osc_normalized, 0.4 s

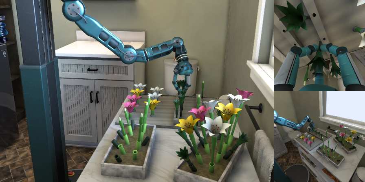R 616 78 90, 0 0 -100, -54 84 0, 6, tips 0 -12 151, 10 6 150, -9 5 150. Base. Camera 527 -1429 585, -10 94 -32, 99 10 0

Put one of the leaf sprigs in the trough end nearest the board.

[-0.182, -0.204, 0.261, -0.114, -0.020, 0.034, 1.00, 0.000, 0.000, 0.000, 0.000, 0.000, 0.000, 0.000, 0.000, 0.000, 0.000, 0.000, 0.000]
